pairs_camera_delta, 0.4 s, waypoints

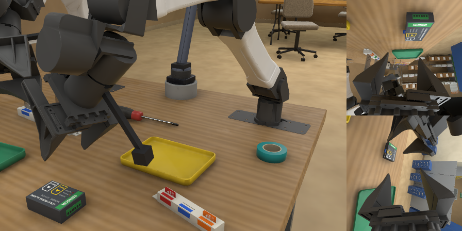R -245 -49 607, 27 79 -55, 8 -59 -80, 75. L -170 53 557, -63 56 54, -57 14 -81, 75. Camera 350, 0 -93 -37

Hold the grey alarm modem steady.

R: position x=+0 y=+0 z=+0 rotation rx=-0.1 ry=+0.0 rz=+0.0 | L: position x=+4 y=+1 z=+10 rotation rx=+0.6 ry=+0.6 rz=-0.6
